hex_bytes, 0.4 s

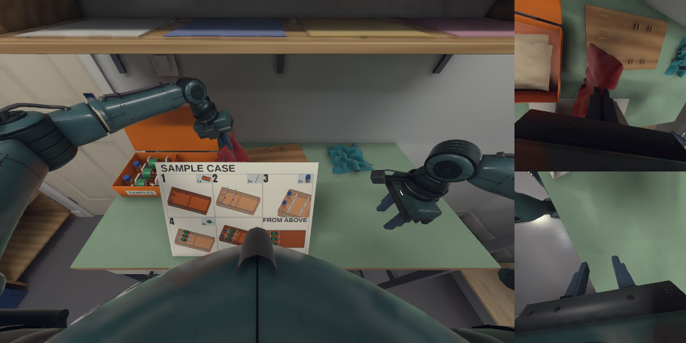R 347 424 219, -1 100 -1, 10 1 99, 42. L -101 384 467, 33 94 10, 95 -32 -3, 3. Base. Head 0 48. Camera 576, 0 74 67, 100 0 0

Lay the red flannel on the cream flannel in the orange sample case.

8008008008008008009DB800800800800800800FE9800871800800800
